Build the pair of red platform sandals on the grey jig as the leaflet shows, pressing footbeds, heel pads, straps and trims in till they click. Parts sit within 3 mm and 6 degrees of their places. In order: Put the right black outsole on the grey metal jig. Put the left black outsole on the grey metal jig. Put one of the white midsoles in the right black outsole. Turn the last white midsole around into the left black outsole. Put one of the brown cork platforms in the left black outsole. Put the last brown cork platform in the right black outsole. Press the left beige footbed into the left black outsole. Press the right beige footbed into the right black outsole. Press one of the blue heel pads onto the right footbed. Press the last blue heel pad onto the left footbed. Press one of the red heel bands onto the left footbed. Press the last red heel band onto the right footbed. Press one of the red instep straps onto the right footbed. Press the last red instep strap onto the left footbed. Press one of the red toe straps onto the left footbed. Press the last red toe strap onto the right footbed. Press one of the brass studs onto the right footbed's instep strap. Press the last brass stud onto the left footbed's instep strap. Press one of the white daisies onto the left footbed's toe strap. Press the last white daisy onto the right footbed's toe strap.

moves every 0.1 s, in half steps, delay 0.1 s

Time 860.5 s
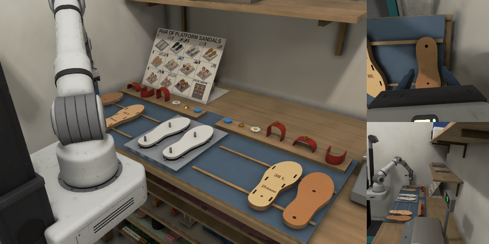C528 R397642578500600500422500562070e415531503

hold
R500504500
R500510500
R500518500
R500524500
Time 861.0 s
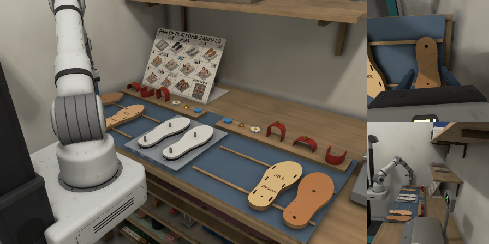C528 R397643578500600500422500562070e415531503

R500528498
R500528498
R500524500
R500520500
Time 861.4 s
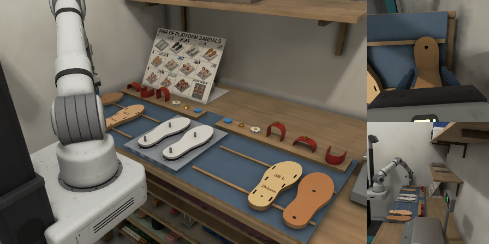C528 R397649577500600500422500562070e414534505

R500514500
R500508500
R500504500
hold
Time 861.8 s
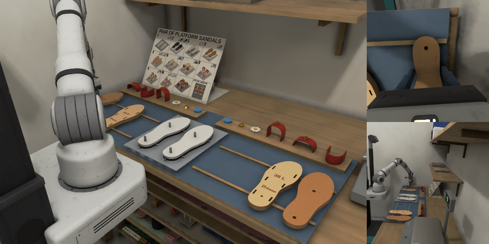C528 R397652578500600500422500562070e414536506

R500500500500500500460
R500498500500500500460
R500498500500500500460
R500500500500500500460
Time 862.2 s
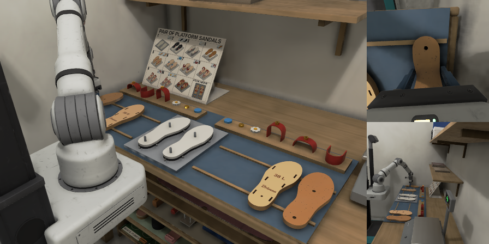C528 R397652578500600500422500562063e414536506

R500500500500500500490
R500500500500500500490
R500500500500500500490
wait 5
R502494498
R505486495
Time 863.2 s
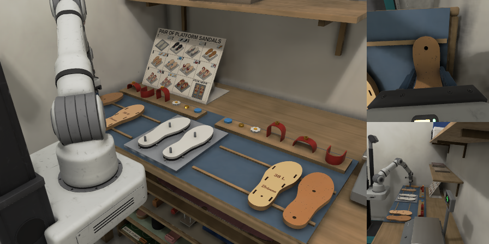C528 R397652578500600500422500562059e414536506

R519478483
R533476469
R552476451
R566480437
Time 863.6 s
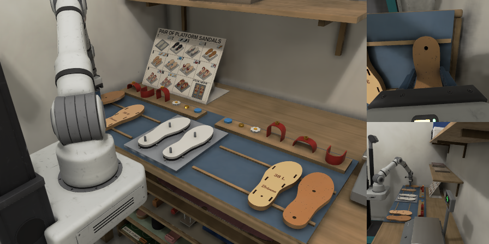C528 R401649574500600501422500562059e416531504

R576484428
R576486428
R576488428
R576488428
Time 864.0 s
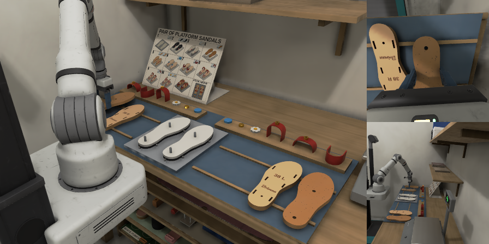C528 R415645560500600501422499562059e424520496

R576488426
R576488426
R576488428
R576490428
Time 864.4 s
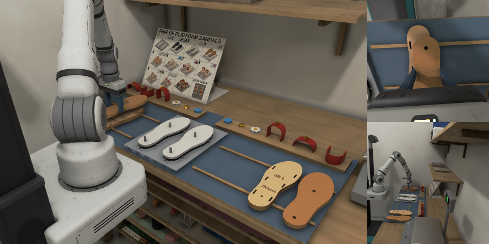C528 R431643545500600501422499562059e433511487

R576490428
R576490428
R576488428
R576488428
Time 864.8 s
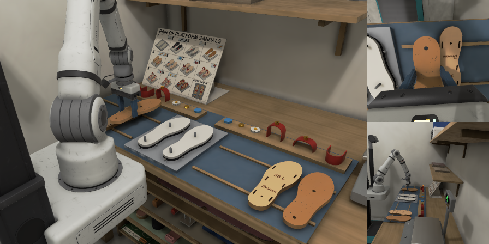C528 R447641529500600501422499562059e441505479

R576490428
R576494428
R573500432
R566506437
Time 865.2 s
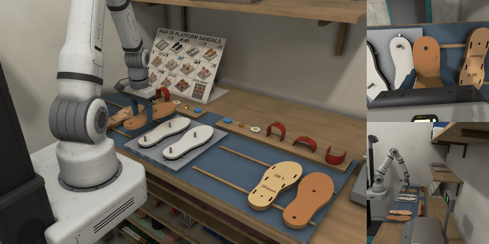C528 R462639514499600501422499562059e449500469

R550508451
R533506469
R516502486
hold
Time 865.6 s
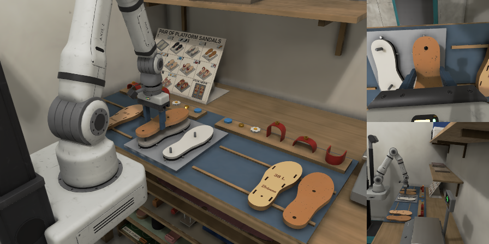C528 R473641504500600501422499562059e455499465

R502500500
hold
R500500500
R500502500
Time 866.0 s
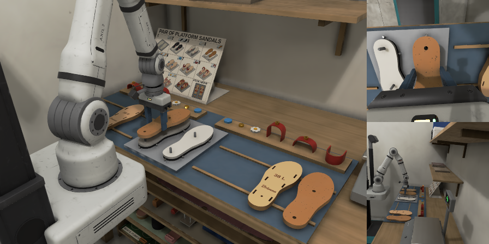C528 R474641503500600500422500562059e455499465

R500506500
R500510500
R500510500
R500510500
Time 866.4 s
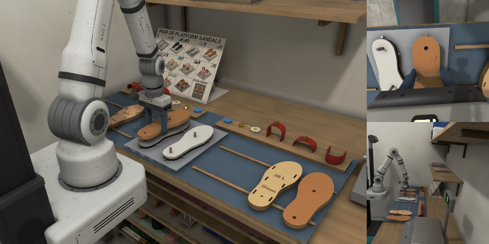C528 R474642503500600500422500562059e456500466

R500510500
R500512500
R500510500500500498500
R500510500
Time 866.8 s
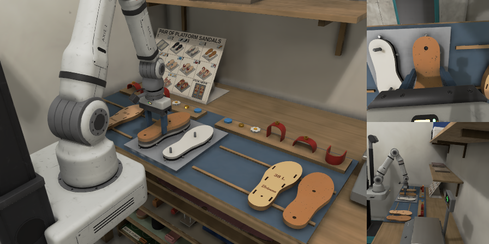C528 R474645503500600500422500562059e457501468

R500510500
R500510500
R500508500
R500506500
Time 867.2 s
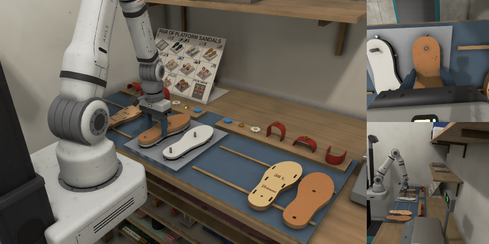C528 R474647503501600500422500562059e457502470

hold
hold
R500500500500500500514
R500500500500500500511
hold
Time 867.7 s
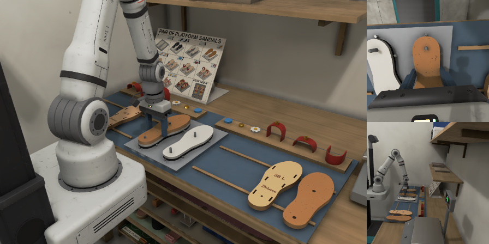C528 R474647503500600500422500562059e458503471

hold
R500498498
R500490498
R500478498
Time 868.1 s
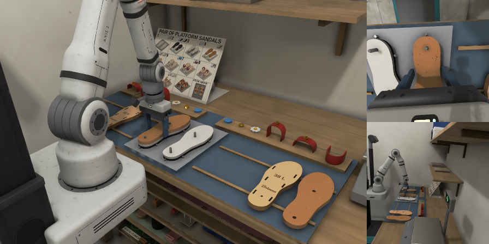C528 R474647503501600500422500562070e458503471

R507462495
R516456486
R537464467500502500500
R556480450
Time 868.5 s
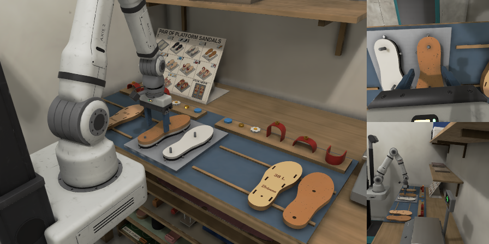C528 R475640502501600500422500562070e456499464

R570494438500502500500
R575502430500502500500
R580504427
R582504427498502500500
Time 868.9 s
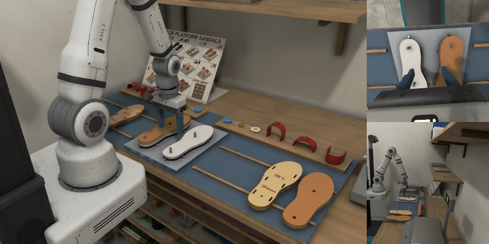C528 R488638489500600501423500563070e461497456

R582504427
R580504427498502498500
R580504427500504498500
R580504427
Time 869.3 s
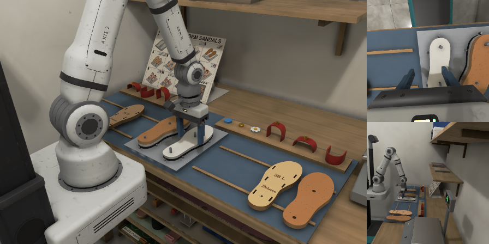C528 R505639474500600501423500564070e470498449

R582504427498502500500
R582506427
R582504427498502498500
R582504427
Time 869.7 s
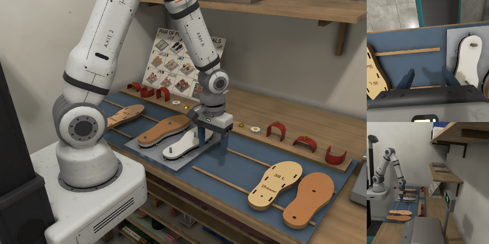C528 R522640459500600501425499566070e480500442

R582504427498502498500
R582506427498502500500
R582504427498504500500
R582504427
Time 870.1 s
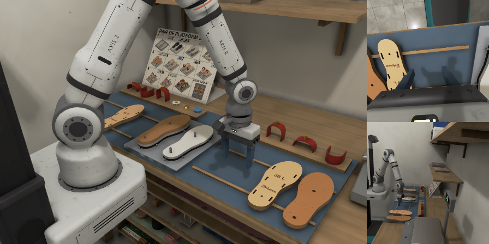C528 R538641443500600500426500567070e489504434

R581504429
R581504429500502498500
R580504427
R580504427498502500500
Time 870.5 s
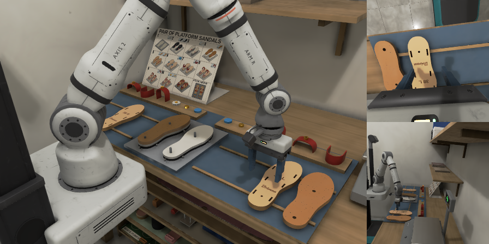C528 R555641428500600500427500568070e498509426

R577504431498502500500
R570504438
R554502451500502498500
R535502469
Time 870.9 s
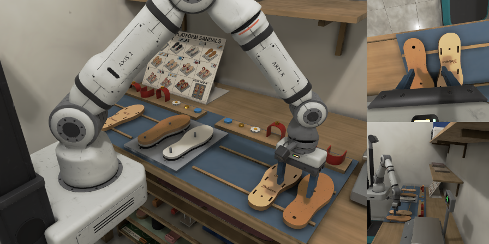C528 R571642413500600500428500569070e506517419

R516500486498502500500
R505500495
hold
hold
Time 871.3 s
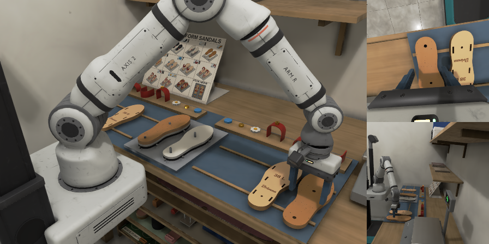C528 R575642409500600500428500570070e509520417

R500504500
R500510498
R500518498
R500524500
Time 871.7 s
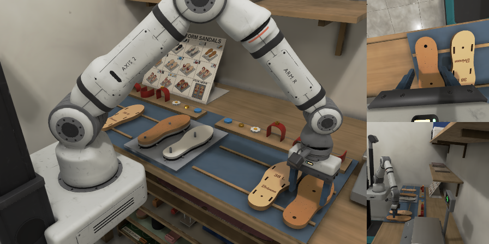C528 R575644409500600499429501570070e509520417

R500528500
R500530500
R500526500
R500520500
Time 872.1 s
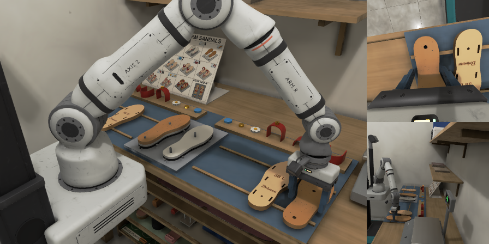C528 R576650409500600500429501570070e512523416

R500514500
R500508500
hold
hold
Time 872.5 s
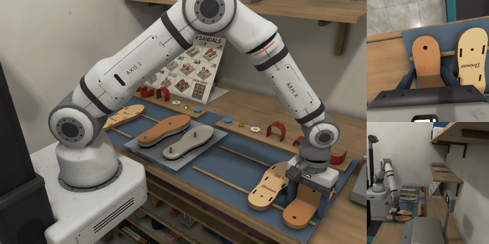C528 R576652409500600500429501570070e513525416

R500500500500500500460
R500500500500500500460
R500500500500500500460
R500498500500500500460
R500498500500500500460
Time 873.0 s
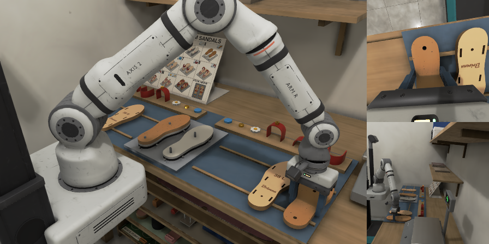C528 R575652409500600500429501570060e513525416

R500500500500500500490
R500500500500500500490
R500500500500500500490
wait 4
R500492500
R498484500
R493472505
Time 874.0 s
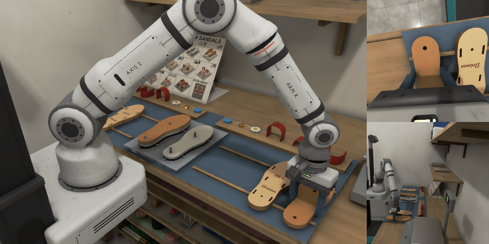C528 R575652409500600499429501570059e513525416

R486466514
R465470533
R444478550
R430484564
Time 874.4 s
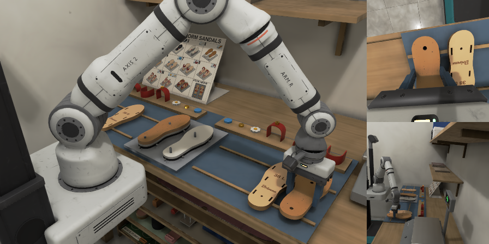C528 R572646412500600499429501570059e509519418

R422488571
R418492575
R418492577
R418492577
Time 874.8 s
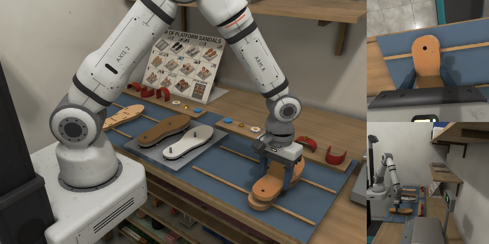C528 R556644427501600499429501570059e500511426

R418492575
R418492575
R418492575
R418492577
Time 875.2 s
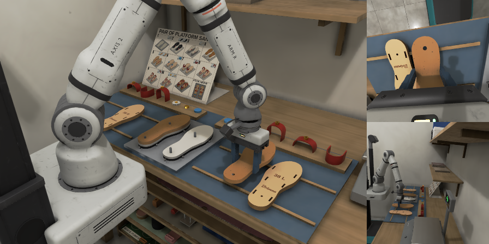C528 R539642443501600499429501570059e490505435

R418492577
R418492577
R420492575
R420492577502502502500
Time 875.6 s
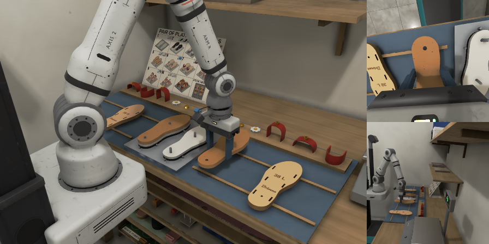C528 R522641459501600499429501570059e480500443

R420494577
R422500573
R427504568502500500500
R446506552
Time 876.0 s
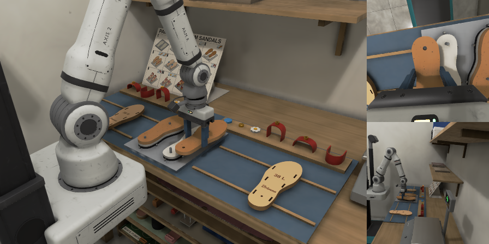C528 R506640475500600499429501571059e471498450

R464506535
R483504516
R495502505
hold
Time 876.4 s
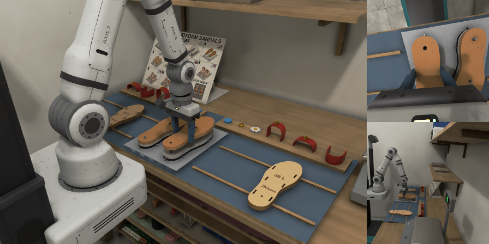C528 R497641483500600500429500571059e468499455

hold
R500500500
R498504500
R498508500500498500500
R498510500
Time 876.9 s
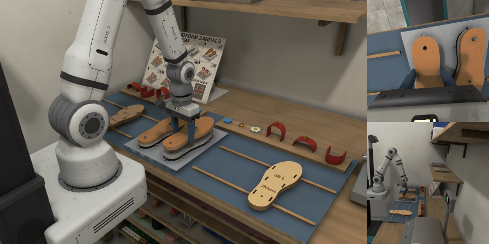C528 R497641483500600500429500571059e468499455

R500510500
R500510500
R500510500
R500510500
